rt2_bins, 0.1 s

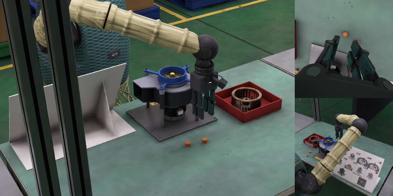R 812 -76 127, -1 0 -100, -11 -99 0, 32. Base. Camera 1816 -1129 987, -68 55 -49, 65 76 -4

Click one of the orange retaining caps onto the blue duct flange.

0 130 127 113 128 128 128 183 128 128 128
